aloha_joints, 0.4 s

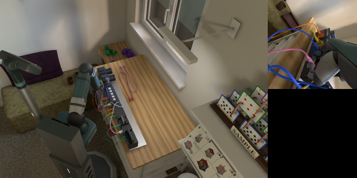R joints -13 53 110 -30 -33, 629 130 826, 32 -26 -91, 77 63 9, 0, tips 21 36 105, 19 54 109, 7 46 63. Torso joints 679. Base. Camera -526 -606 2351, 62 23 -75, 38 -92 4
[-0.231, 0.922, 1.914, -0.530, -0.575, 0.00, 0.021, 0.036, 0.105, 0.019, 0.054, 0.109, 0.007, 0.046, 0.063, 0.679, 0.000, 0.000, 0.000]

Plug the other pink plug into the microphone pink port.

[-0.225, 0.923, 1.906, -0.523, -0.566, 0.00, 0.021, 0.059, 0.091, 0.024, 0.031, 0.091, 0.007, 0.045, 0.063, 0.679, 0.000, 0.000, -0.002]
